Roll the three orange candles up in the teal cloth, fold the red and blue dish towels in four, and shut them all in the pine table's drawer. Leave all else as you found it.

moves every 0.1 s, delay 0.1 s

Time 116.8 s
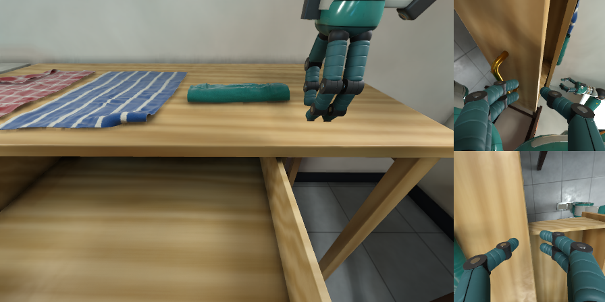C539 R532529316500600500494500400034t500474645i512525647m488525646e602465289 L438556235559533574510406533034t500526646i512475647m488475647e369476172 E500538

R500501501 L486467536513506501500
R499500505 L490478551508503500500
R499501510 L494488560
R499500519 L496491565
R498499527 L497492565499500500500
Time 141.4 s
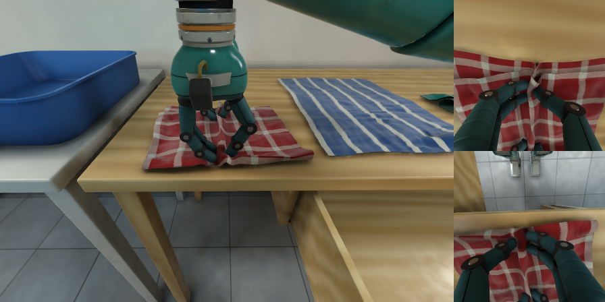C538 R494546308500600501400500497013t500471645i512502646m488501646e565504291 L494548342501600500600499502003t500512644i512491645m488493645e431480300 E500538

Rt500517495i500490495m500490494
Rt500524492i500486492m500485492 L500508501t500482491i500514494
Rt500520493m500487493
Rt500516494i500490495
Rm500488494
hold
Rt500517494
Rt500515496i500491496m500490495 Lt500484492i500512495m500511495
R500505499t500514496i500492496 L499507501t500485493
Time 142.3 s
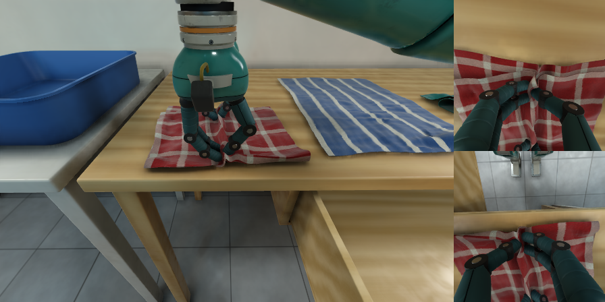C538 R495546309501600501400501497000t500479643i512496644m488497644e565504291 L494548342501600500600499502000t500511644i512493645m488495644e431480300 E500538

R500502499t500513496m500491495 L499504501t500486494i500511496m500510496
R500498499i500492496m500490496 L499500500m500509496
R500489500t500513496m500491496 L500491500t500487494i500510496
R500477501i500493496 L500478500
R501466501i500492496m500491495e499480509 L500465499500499500500
R501458501499499501500e499474511 L499458498
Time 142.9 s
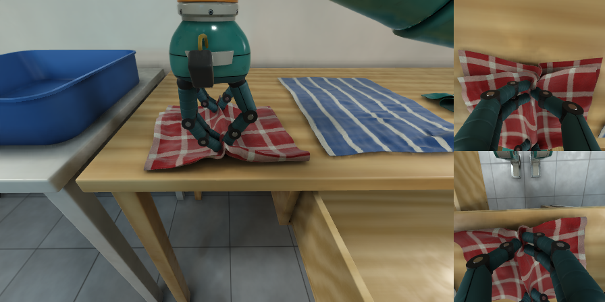C539 R495539308500600500400500497000t500480644i512496644m488497645e565502292 L494541341500600500600500502000t500510644i512494645m488495645e431477300 E500538

R502453501499497501500e500469513 L498453497500496501500
R505453499499492500500e505459515 L496453495499492501500i500508497m500509497
R507456496499487500500e511451514 L493456491499487500500
R510462493500483500500e515452510 L491461486499483500500
R511470488500479500500e516458505 L489470481499479500500
